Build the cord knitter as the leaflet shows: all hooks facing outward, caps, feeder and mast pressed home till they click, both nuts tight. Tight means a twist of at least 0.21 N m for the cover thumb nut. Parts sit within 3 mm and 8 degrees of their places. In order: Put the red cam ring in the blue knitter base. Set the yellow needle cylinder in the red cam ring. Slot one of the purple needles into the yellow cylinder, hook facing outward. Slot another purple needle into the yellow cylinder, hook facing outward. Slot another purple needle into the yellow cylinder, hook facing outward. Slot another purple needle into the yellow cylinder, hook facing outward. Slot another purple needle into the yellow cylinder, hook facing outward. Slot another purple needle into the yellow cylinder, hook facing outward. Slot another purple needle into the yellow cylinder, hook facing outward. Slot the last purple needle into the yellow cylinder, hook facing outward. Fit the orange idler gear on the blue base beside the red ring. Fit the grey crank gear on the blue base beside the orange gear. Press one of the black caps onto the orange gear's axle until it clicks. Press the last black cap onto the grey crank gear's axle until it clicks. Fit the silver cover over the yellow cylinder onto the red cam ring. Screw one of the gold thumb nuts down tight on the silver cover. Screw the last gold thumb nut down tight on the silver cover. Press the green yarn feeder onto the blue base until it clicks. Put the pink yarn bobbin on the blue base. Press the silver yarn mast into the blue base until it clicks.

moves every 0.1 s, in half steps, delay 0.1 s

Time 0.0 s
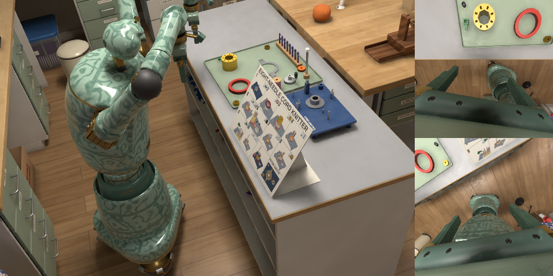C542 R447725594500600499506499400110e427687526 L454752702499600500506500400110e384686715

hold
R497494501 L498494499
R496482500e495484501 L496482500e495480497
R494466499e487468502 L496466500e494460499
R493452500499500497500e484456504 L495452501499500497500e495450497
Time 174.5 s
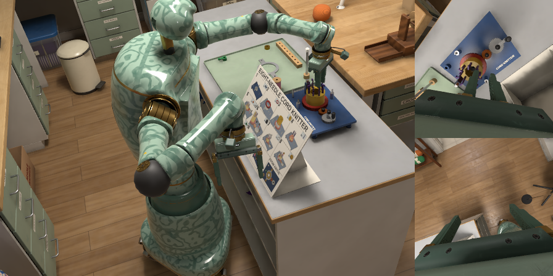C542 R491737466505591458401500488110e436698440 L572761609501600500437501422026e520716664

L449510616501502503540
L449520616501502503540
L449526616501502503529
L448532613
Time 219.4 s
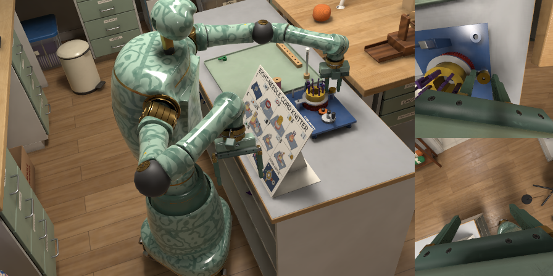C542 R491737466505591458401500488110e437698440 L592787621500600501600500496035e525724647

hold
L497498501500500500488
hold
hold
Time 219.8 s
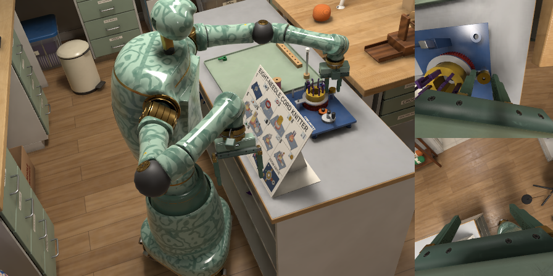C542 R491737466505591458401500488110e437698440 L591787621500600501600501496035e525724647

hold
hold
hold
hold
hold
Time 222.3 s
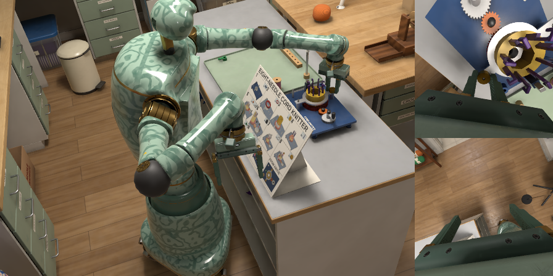C542 R491737466505591458401500488110e436698440 L591787620500600501434499575027e524731646

L499500502500618500500e499500502
L499500502500616500500
L499500502500618500500
L499500502500616500500
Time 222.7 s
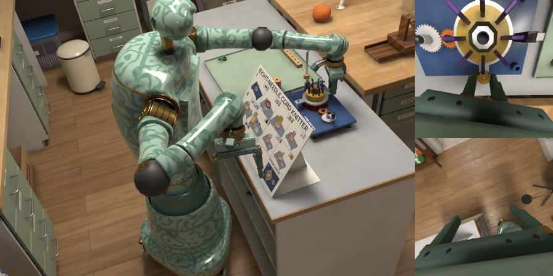C542 R491737466505591458401500488110e437698440 L591787621500600501518499598027e523731646

L499500502500608500500
L499500502500566500500
L500500500500522500500
hold
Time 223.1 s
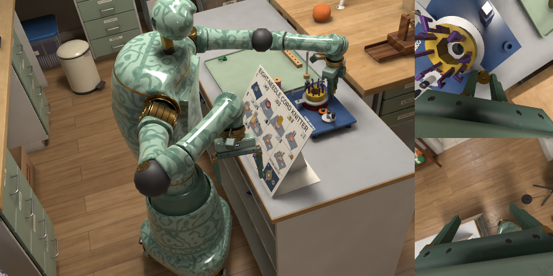C542 R491737466505591458401500488110e437698440 L591787621500600501565499576027e523732646

hold
L499500502500500500510
L499500502500500500508
hold
hold
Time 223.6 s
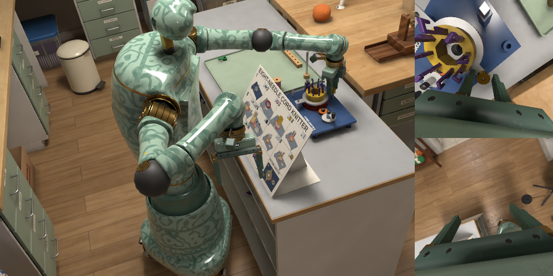C542 R491737466505591458401500488110e437698440 L591787621500600501565499576035e523732646

L500498500500492500500
L500498500500450500500
L498498499500406500500e502492504
L498500499500388500500
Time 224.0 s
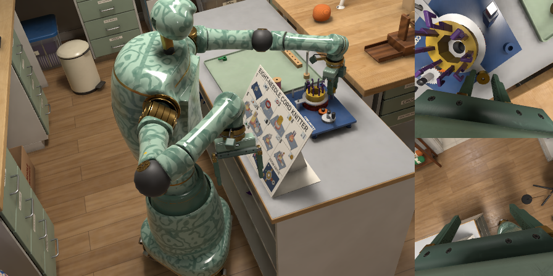C542 R491737466505591458401500488110e437698440 L591787621500600501543499590035e524731646

L500500500500384500500
L500498500500382500500
L498498499500384500500
L497498501500384500500
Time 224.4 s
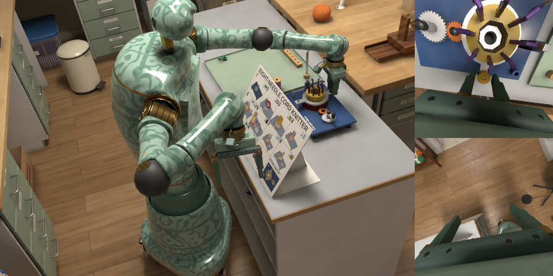C542 R491737466505591458401500488110e437698440 L591787621500600501457499590035e524731646

L499498502500382500500e502490501
L500498500500382500500
L500498500500382500500
L498500499500386500500
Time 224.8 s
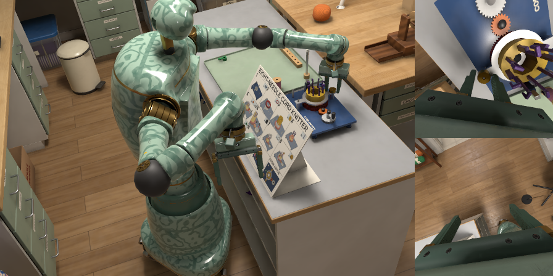C542 R491737466505591458401500488110e437698440 L591787621500600501402500522035e524729646

L499500502500384500500
L499498502500384500500
L499498502500382500500e503488502
L500498500500386500500
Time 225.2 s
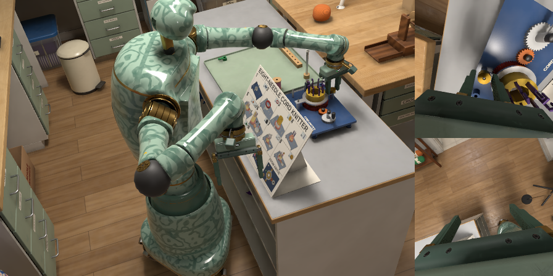C542 R491737466505591458401500488110e437698440 L591787621500600501422500437035e524728646

L500498500499386502500
L498498499500384500500
L498500499500382500500
L499500502500382500500
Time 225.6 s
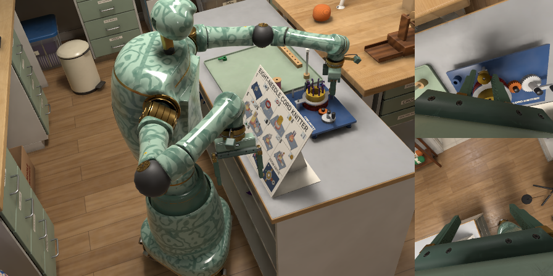C542 R491737466505591458401500488110e437698440 L591787621499600501500501400035e524727646

L499498502500384500500
L498498499498386499500e500488507
L498500499500384500500
L499498502500384500500
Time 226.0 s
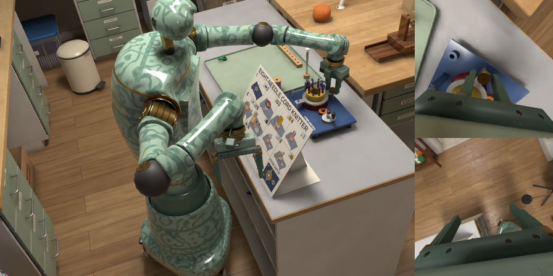C542 R491737466505591458401500488110e437698440 L591787621499600500578501437035e524725646

L500498500500390500500
L499498502500434500500
L498500499
hold
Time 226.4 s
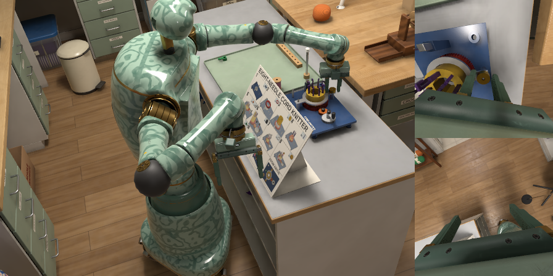C542 R491737466505591458401500488110e437698440 L591787621499600501600501496035e524724647

hold
L499498502500500500488
hold
hold
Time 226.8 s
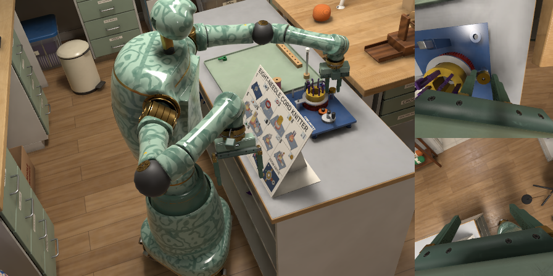C542 R491737466505591458401500488110e436698440 L591787621499600500600501496027e524724647

L500498500
L500498500501508498500
L500498500500550500500
L500498500500594500500
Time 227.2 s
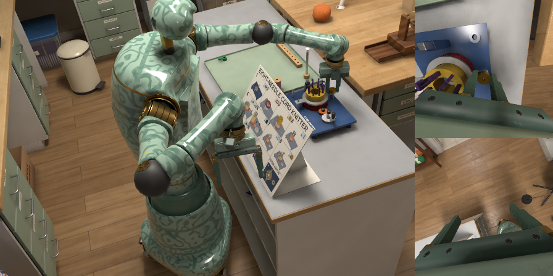C542 R491737466505591458401500488110e436698440 L591787621499600501598501480027e524725646

L500498500498614499500
L499498502500616500500e501502503
L497498501500616500500
L497498501500616500500
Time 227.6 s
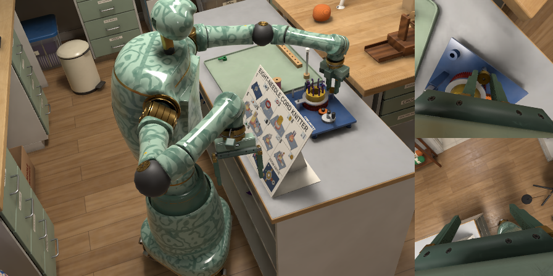C542 R491737466505591458401500488110e436698440 L592787621500600501547501412027e524726647

L497498501500618500500
L497498501500616500500
L497498501500616500500
L497498501500616500500
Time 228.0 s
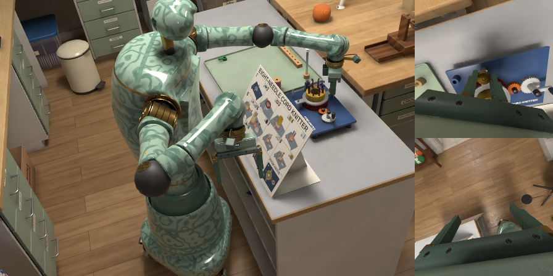C542 R491737466505591458401500488110e437698440 L592787621500600501460500408027e524728647

L497500501502616501500e499500497
L496500502502616501500
L498500503500616500500
L498500503500614500500
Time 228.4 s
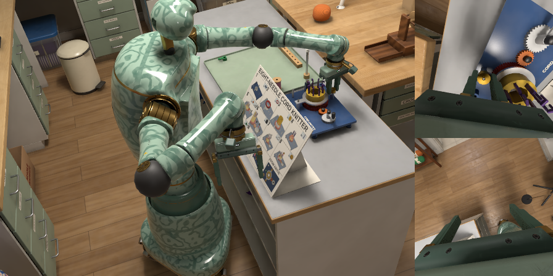C542 R491737466505591458401500488110e437698440 L591787620500600501403500474027e524729646

L498500503502616501500
L498500503502618501500
L498500503500618500500
L498500503500614500500e501500503
